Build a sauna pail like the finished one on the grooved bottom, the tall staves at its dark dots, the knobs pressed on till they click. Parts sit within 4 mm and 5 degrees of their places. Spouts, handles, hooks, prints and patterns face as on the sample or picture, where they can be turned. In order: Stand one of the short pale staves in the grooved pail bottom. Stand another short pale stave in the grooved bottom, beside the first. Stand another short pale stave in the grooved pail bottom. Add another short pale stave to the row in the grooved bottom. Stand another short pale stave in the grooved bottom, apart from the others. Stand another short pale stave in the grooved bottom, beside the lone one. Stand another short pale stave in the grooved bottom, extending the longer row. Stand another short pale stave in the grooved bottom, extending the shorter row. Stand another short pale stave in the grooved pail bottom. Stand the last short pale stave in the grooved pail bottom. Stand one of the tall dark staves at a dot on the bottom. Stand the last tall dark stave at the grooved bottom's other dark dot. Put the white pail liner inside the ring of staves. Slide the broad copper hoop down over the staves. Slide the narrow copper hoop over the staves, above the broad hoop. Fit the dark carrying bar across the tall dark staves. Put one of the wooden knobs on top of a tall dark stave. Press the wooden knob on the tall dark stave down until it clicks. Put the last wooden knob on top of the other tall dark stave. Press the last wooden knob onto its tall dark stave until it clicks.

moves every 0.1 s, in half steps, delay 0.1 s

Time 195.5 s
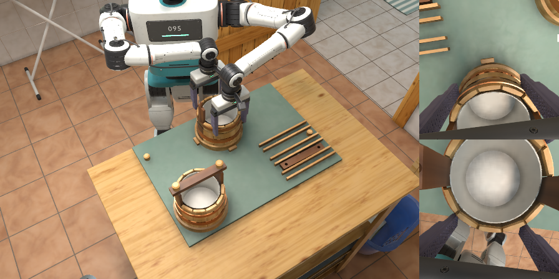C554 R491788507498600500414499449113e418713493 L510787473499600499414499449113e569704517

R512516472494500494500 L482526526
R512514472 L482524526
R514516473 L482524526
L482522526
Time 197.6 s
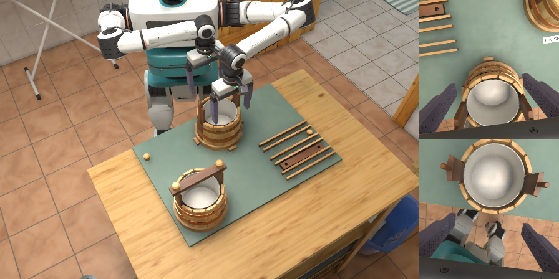C554 R489764508500600500414500449122e415703496 L511764472500600500414500449122e568695521

R500470500 L500470500
R500488500 L500486500
hold
hold
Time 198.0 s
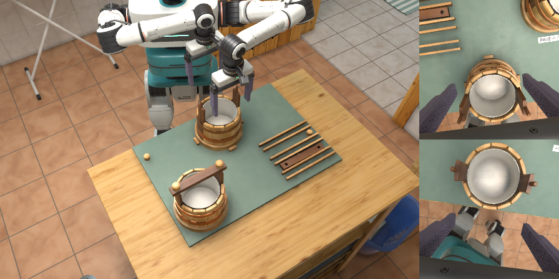C554 R489756508500600500414500449122e416699498 L511756472500600500414500449122e567693522

hold
hold
R500514500500500500490 L500514500500500500490
R500530500 L500530500
R500554500e494518492 L501556498
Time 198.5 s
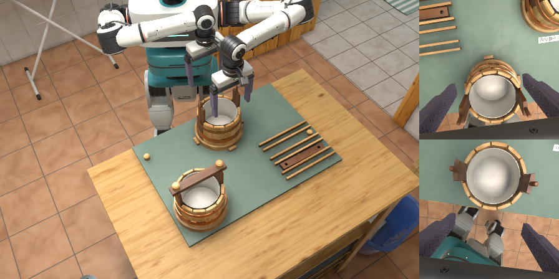C554 R489758508500600500414500449122e416700497 L511758472500600500414500449122e567693522

R500576500 L500580500e505522491
R500592500 L500592500
R500594500 L501594498
R500582500 L501582498
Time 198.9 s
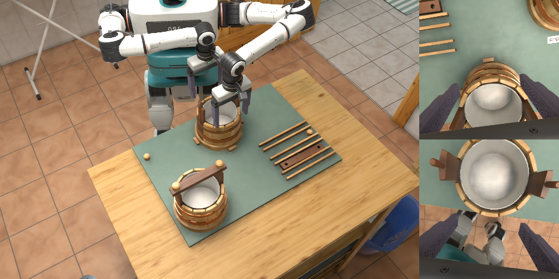C554 R489775508500600500414500449112e416706495 L511775472500600500414500449112e568698520

R500564500 L500564500
R499546502 L500546500
R502530501 L500530500
R504516495 L496516505
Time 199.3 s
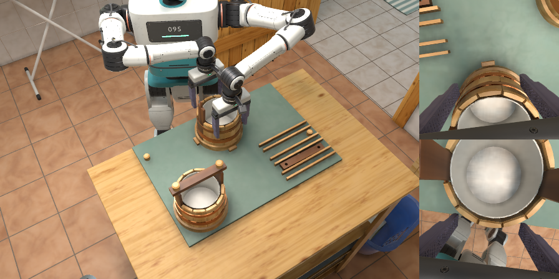C554 R489789509500600500414500449112e416713493 L511789472500600500414500449112e569704517

R506504489 L493504513
R507500486 L493500514
R510500484 L493498514
R511500481495500496500 L489500519506500502500
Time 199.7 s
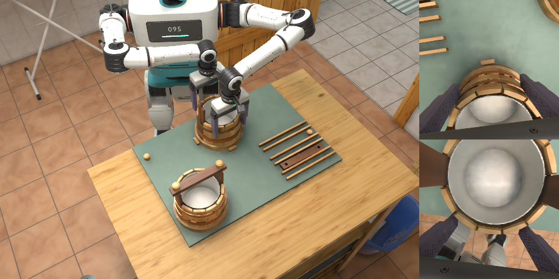C554 R490790507499600501414500449112e417715493 L510790473500600499414500449112e569705517

R513500475490500492500 L482500526511500506500
R512502472 L480502525
R513504471494500492500 L480504525511502504500
R511506470 L479508522512500502500
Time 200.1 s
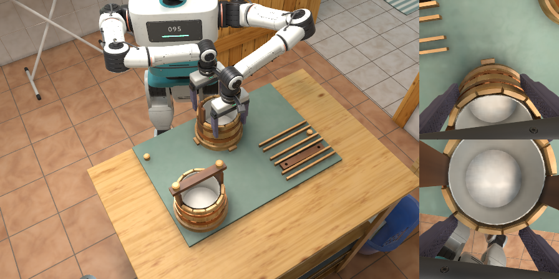C554 R490790507500600499414500449113e417715493 L510790474500600499414500449113e569705517

R509508469493500491500 L477510522512500502500
R509510469493500491500 L477510522512500502500
R509510469494500492500 L477512522
R509510469494500492500 L479512522510498501500
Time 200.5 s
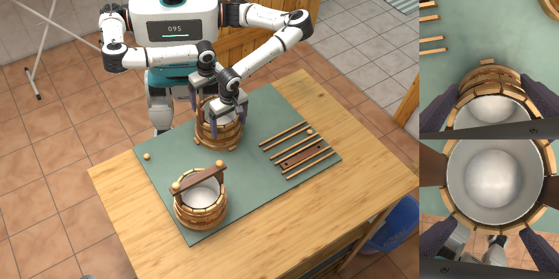C554 R490790507501600500414501449114e415715492 L509790473501600500414501450114e568705515

hold
L481510523511498504500
hold
hold
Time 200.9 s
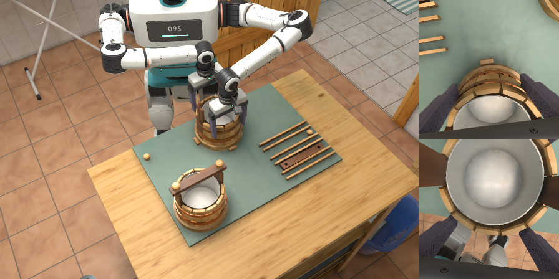C554 R490790506502600501414502448114e415716492 L509790473502600501413503450114e567705515

R509506482496502499500 L490508516505498504500
R507502492497502501500 L497504509501498504500e507494509
R505502498497502501500 L502502505501498504500
R503500503496500501508 L506500502501498504508
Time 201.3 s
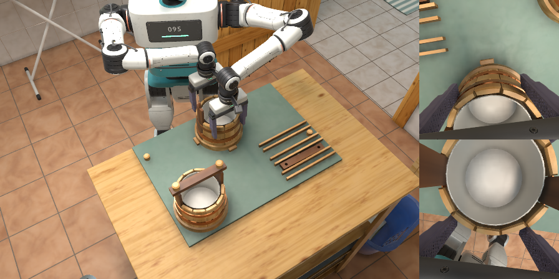C554 R490790507501600502414501449114e416716492 L509790473502600499413501450113e567704515

R498498506 L506498496
R495494509 L507496492
R495486507 L505486493
R499474504 L501474496
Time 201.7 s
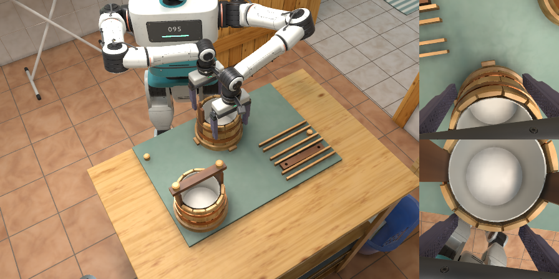C554 R489789508501600500414500448112e416715492 L511790472501600500414500449122e569704516

R500454500 L500454500
R500432500 L500434500
R500412500 L500412500
R500402500e498448516 L500402500
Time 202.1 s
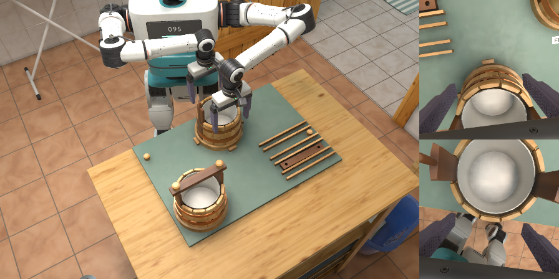C554 R489777508501600500414500449122e415710493 L511777472500600500414500449122e569701518

R500408500 L500408500
R500424500 L500424500
R500450500 L500450500
R500470500 L498470499
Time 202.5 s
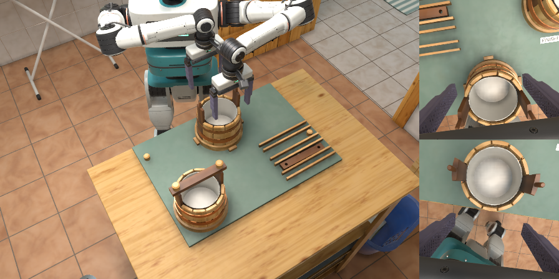C554 R489760508501600500414501449122e415700497 L511760472500600500414500449122e568694522

R500486500 L500486500
L500496500
hold
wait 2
R490498499500502500500 L509500499500504500460
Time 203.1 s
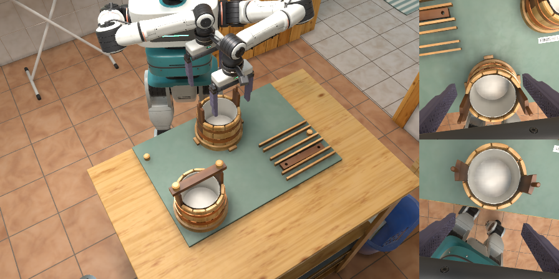C554 R489756508501600500414500449122e415699498 L511756472500600500414500449122e567693522

R478496496 L522500499500510500460
R455496490500504500500 L541500498500520500460e524510517
R430500483502506501500 L560502498500528500460e534514525
R404500478502506501500 L582500497500538500460e544524533
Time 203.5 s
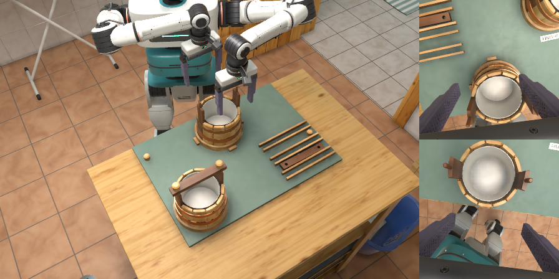C554 R486755508501600500414500450122e410699497 L514756472500600500411500455109e570694524

R387500477499508502500 L601500498500548500460e548532538
R381500476499508502500 L611500497500554500460e547534540
R381500476502508501500 L617500500501558498465
R380500474502508501500 L620500498501558498500
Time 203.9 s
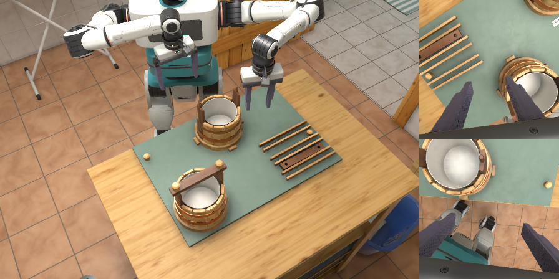C554 R464755503501600499411500455122e386701496 L534756471499600499401499485060e580701532

R380502474501508503500e392520535 L618500498501558498500
R380500474499510502500e396518548 L618500498501558498500
R382500475499510502500e402508560 L620502496501558498500
R394500477501506503500e416504561 L618508496499558497500
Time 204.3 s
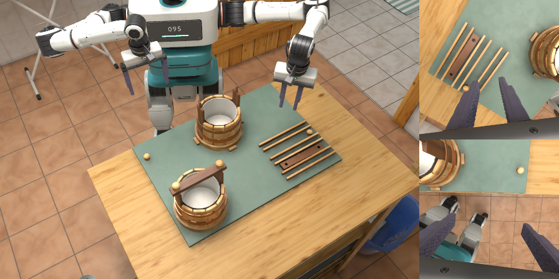C554 R434755496501600500408501462122e360707504 L564756471499600500406499534036e587708540

R411500481501506503500 L616518497499556497500
R439500487 L610538497501554498500
R463500491499502502500 L599560495501548498500
R483500494499502502500 L580582495499540497500
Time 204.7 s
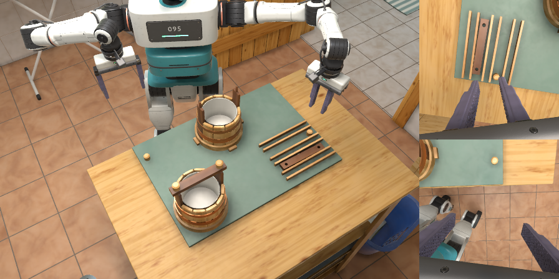C554 R414755492501600500406501466122e345709515 L589760471499600500429499570036e590713543

R496500499 L561598496499530497500e509526512
L541610498499522497500
L527612497498514499500
L515602499498506499500
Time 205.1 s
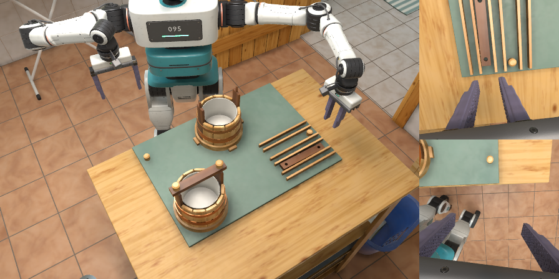C554 R412755491501600500406501467122e344710516 L603778471500600500446500584036e592719544

L507584498498502499500
L501558498
L498534499
L498516499
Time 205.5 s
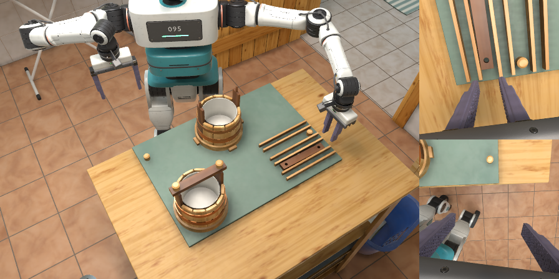C554 R412755491500600500406500467122e344710516 L606800470500600500451500587036e592724544

L500504500500500500500
hold
L500500500
L500502500500500500464
L500510500
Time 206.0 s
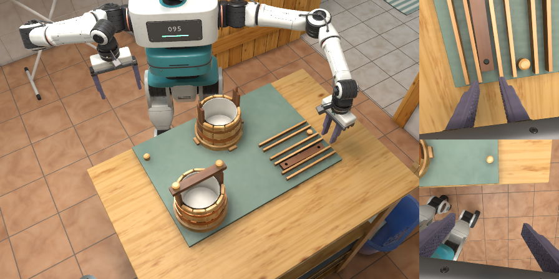C554 R412755491500600500406500467122e344710516 L605802470500600500451500587036e592725544

L500518500
L502526501
L503532499
L501534498
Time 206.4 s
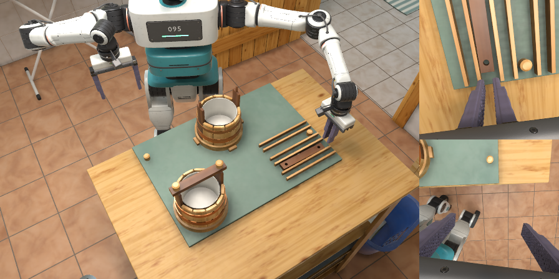C554 R412755491500600500406500466122e344710516 L606806470500600500451500587004e592726543

L498530499
L492522497
L486514493
L474508484
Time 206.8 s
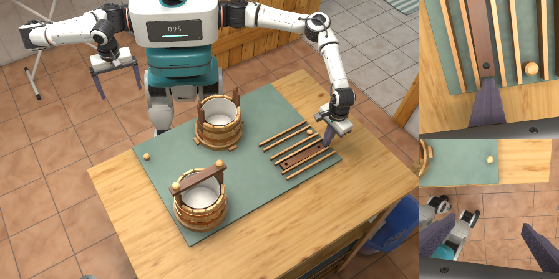C554 R412755491500600500406500466122e344710516 L605812470500600500451500587000e592728542

L461502478e490490480
L451500472
L445498470
L441500468
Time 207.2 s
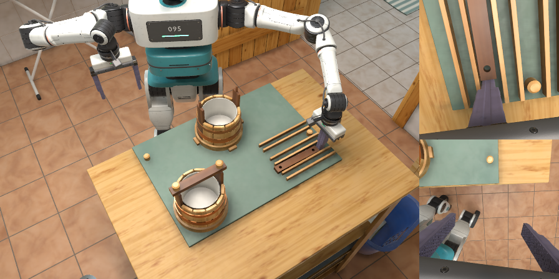C554 R412755491500600500406500467122e344710516 L597813465500600500451500587000e590726538

L442500466
L445500470
L452500474
L461500478
